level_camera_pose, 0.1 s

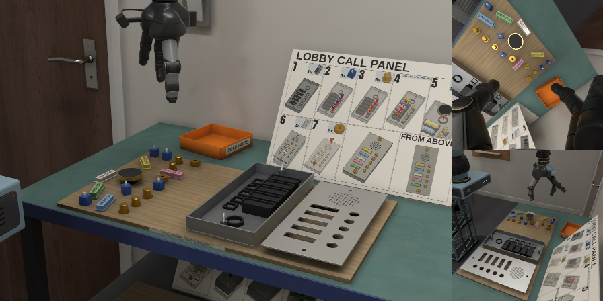R -129 332 1313, -3 100 8, -27 -9 96, 104, tips 0 -69 176, 30 124 158, 0 58 178, -30 124 158. Camera 557, 0 35 94, 100 -1 0
R468583578497600508473491596104t500500500i500500500m500500500r500500500

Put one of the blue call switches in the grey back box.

R467593580498599510481490598086t500509500i500501499m500488500r500501499
